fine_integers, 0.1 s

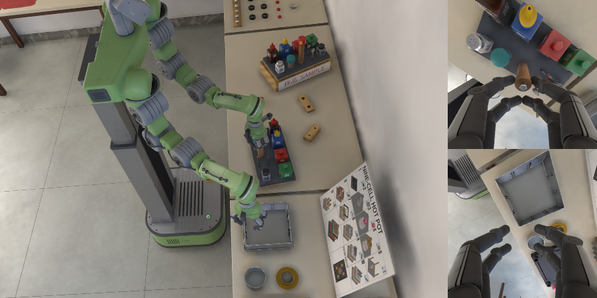R 410 -529 228, 0 0 -100, 92 -39 0, 40, tips 19 -28 146, 18 28 147, -18 28 146, -18 -28 146. L 454 -129 138, 0 0 -100, 62 -79 0, 24, tips 19 21 147, 18 -20 147, -18 -8 142, -18 7 142. Base. Camera 464 -1173 1612, -8 57 -82, 99 -1 -11
41040,-52858,22838,-26147,-17349,-8,3989,1853,-2790,14640,1842,2799,14671,-1842,2758,14649,-1842,-2799,14625,45441,-12939,13796,-29692,-10236,55,2425,1876,2056,14657,1842,-1969,14656,-1843,-751,14186,-1842,706,14206,0,0,0

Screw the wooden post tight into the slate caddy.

41049,-52878,22823,-26150,-17351,-14,4005,1828,-2759,14638,1842,2808,14665,-1842,2788,14655,-1842,-2814,14623,46172,-13430,13813,-26500,-16896,-67,3231,1877,2656,14557,1842,-2469,14656,-1842,-1851,14386,-1842,1806,14406,5,-3,-1
